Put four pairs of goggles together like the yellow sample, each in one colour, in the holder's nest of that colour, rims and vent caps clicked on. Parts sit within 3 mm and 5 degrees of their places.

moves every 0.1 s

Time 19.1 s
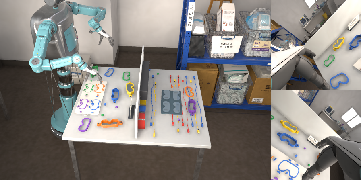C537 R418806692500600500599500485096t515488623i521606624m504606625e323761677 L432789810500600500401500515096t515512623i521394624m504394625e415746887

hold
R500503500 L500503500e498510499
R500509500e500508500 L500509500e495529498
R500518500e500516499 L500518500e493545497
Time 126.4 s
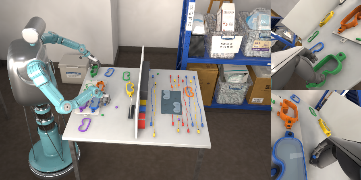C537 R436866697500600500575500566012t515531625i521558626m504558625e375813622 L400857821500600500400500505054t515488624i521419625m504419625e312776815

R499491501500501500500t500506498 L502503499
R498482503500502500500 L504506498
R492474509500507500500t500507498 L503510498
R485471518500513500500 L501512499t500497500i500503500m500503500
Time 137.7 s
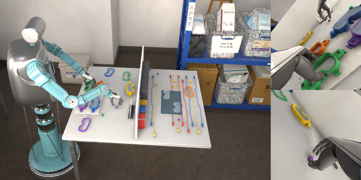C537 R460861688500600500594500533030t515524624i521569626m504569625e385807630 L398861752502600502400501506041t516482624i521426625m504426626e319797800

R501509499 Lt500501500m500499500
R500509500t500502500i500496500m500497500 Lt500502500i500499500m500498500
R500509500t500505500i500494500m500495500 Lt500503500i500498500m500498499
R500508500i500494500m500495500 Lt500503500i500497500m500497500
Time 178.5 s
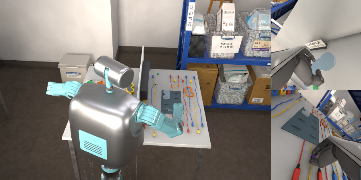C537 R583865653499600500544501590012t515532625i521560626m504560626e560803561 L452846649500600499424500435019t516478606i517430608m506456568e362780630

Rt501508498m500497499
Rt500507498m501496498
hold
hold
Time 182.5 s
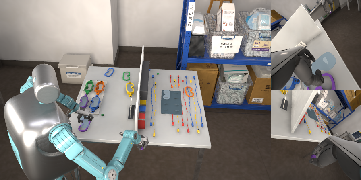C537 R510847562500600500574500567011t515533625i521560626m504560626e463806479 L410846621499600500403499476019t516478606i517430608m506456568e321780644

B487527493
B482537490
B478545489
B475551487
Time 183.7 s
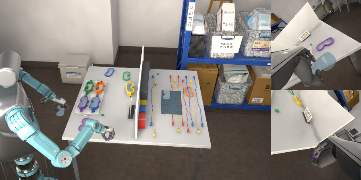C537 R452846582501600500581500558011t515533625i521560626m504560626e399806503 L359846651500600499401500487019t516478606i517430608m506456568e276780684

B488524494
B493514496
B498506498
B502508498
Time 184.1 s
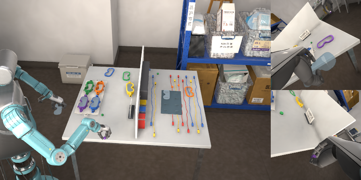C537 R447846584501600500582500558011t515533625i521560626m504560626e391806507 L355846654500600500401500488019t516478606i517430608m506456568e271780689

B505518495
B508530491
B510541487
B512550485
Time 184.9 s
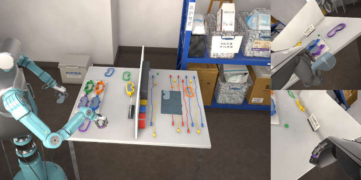C537 R439846613501600500587500550011t515533625i521560626m504560626e377806538 L353846690500600500400500497019t516478606i517430608m506456568e272780729

B516562481
B515558482
B513553484
B511546486
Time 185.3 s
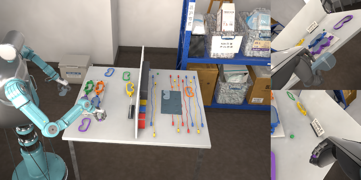C537 R434847630501600500589500546011t515533625i521560626m504560626e369806559 L353846713499600500400499502019t516478606i517430608m506456568e274780756

B509537489
B506526492
B504515495
hold
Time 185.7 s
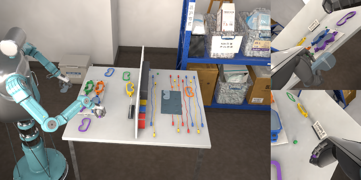C537 R433846638501600500590500544011t515533625i521560626m504560626e365806570 L354846722500600499400500504019t516478606i517430608m506456568e275780769

hold
hold
hold
hold
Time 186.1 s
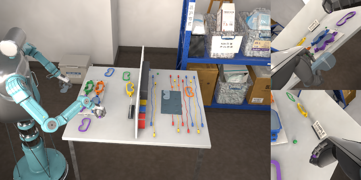C537 R433846637501600500590500544011t515533625i521560625m504560626e365806570 L354846721499600500400500504019t516478606i517430608m506456568e276780769

hold
hold
R491501508500504500500 L509501506
R481502517500509500500 L519503514
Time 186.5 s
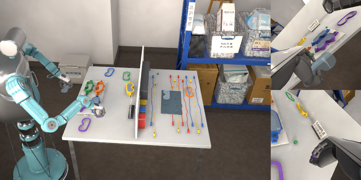C537 R431847639500600500592500540011t515533625i521560626m504560626e365807571 L356847723499600500400499504019t516478606i517430608m506456568e276780769

R470503528500515500500 L531505523500499499500t501498500i501505498m500500499
R462504534500519500500 L539507529
R456504539501522500500 L545508532
R455504541501523501500e484511542 L547508534500499499500t500498499
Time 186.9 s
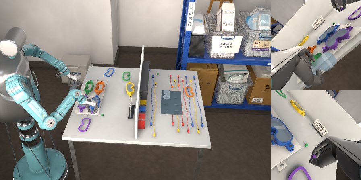C537 R415848654500600501599500513011t515533625i521560625m504560626e356814584 L373850735500600499400500503020t517478607i517430607m506456567e284782768

R454505541500523501500e486506544 L548507535m500499499
R455505540500523500500e482504548 L547508535500499498500
R456507539500522500500e477502549 L544510532
R462508535500519501500e486496542 L538512528
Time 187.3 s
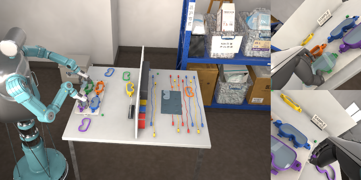C537 R396851670500600501598500482011t515533625i521560625m504560626e349816603 L392854748502600499400502502020t517478607i517430607m506455566e297784765

R474512524500513501500e497494526 L526514519
R486514513500507500500e504495512 L515515511
R493512505500503500500e506497503 L505512504
R498506502e506498500 L501506501
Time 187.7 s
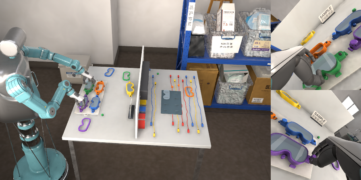C537 R391855675500600501596500472011t515533625i521560625m504560626e349814611 L397859752502600499400502502020t517478607i517430607m506455566e305785761

R500503500e504499499
L500501500
hold
hold
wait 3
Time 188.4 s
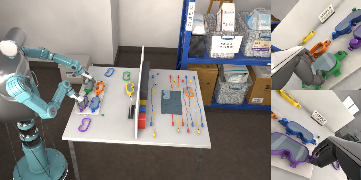C537 R391856675500600501596500472011t515533625i521560625m504560626e350814610 L397859752502600499400502502020t517478607i517430607m506455566e305786761

L501503501501502503500
L503505501502504505500
L503505500502504504500m500501501
L501504500t499497499
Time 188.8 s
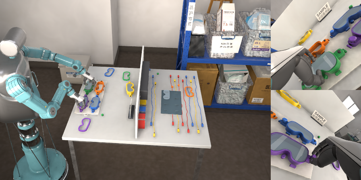C537 R391856675500600501596500472011t515533625i521560625m504560626e350814610 L398861753497600502400497507020t517478607i517430607m506456566e308785760

L500503500
hold
L501500499
L502500500
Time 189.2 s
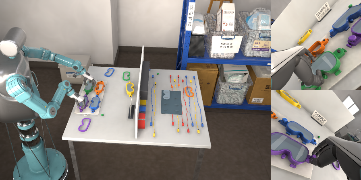C537 R391856675500600501596500472011t515533625i521560625m504560626e350814610 L398861753497600502400497507020t516478607i517430607m506456567e309786760

L502500500
Lt500498499i500503500
Lt500499500i500501500
Lt500501500i500499500
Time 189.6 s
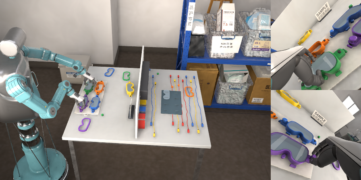C537 R391856675500600501596500472011t515533625i521560625m504560626e350814610 L398861753497600502400497507020t516478608i517430608m506456567e309786759

Lt500502500
Lt500502500i500498500
Lt500502500i500497500
hold
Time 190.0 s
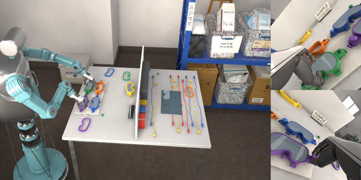C537 R391856675500600501596500472011t515533625i521560625m504560626e350814610 L398861753497600502400497507023t516481607i517428607m506456567e309786759

hold
Lt499502500i499497500m500500502
Lt499503500i499495500m500500504
Lm500500505
Lm500500505
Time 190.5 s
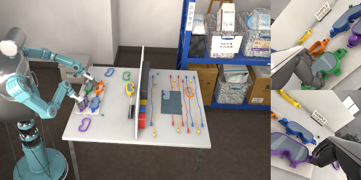C537 R391856675500600501596500472011t515533625i521560625m504560626e350814610 L398861753497600502400497507029t516484607i516423607m506457571e309786759

L501498500
L501488503
L500479508
L500480521499499499500
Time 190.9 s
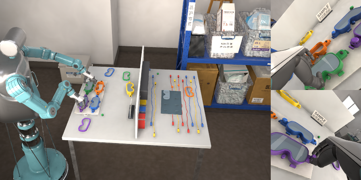C537 R391856675500600501596500472011t515533625i521560625m504560626e350814610 L399857754497600502400497507029t516484607i516422607m506456574e308784761

L500487533499499498500
L501492534499500497500
L500495528499500498500
L500497515
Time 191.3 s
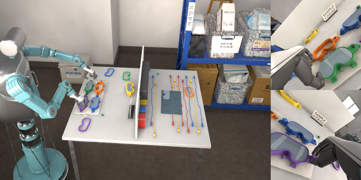C537 R391856675500600501596500472011t515533625i521560625m504560626e350814610 L399853766500600500400500506029t516484607i516422607m506456574e307781763

L500499505
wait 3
L500500500
hold
Lt501502503i499497506
Lt502509512i498488514
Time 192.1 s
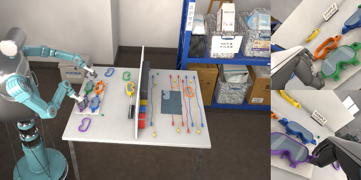C537 R391856675500600501596500472011t515533625i521560625m504560626e350814610 L399853768500600500400500506031t516485608i516421609m506456574e307781763

Lt502518516i499479516
Lt499523511i501478509
Lt499517504
Lt498510499i501495499
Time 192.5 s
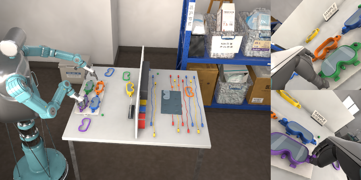C537 R391856675500600501596500472011t515533625i521560625m504560626e350814610 L399853768500600500400500506067t516508624i515395624m506456574e307781763

Lt499504499
hold
hold
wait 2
L509499502500500497500
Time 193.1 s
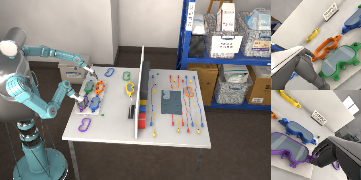C537 R391856675500600501596500472011t515533625i521560625m504560626e350814610 L399853768500600500400500506072t515512623i515394623m506456574e307781763

L518498503500500494500
L527497504499500492500
L530497505499500491500
L525501505500500492500
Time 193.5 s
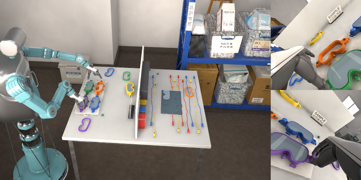C537 R391856675500600501596500472011t515533625i521560625m504560626e350814610 L409852769510599499401510506072t515512623i515394623m506456574e314783758

L516506503500500495500
L507509501
L502509500
L500506499
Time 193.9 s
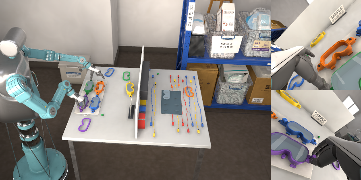C537 R391856675500600501596500472011t515533625i521560625m504560626e350814610 L413854770515599499401515506072t515512623i515394623m506456574e319786753

L499503497
L498501497
L498500497
L499500497
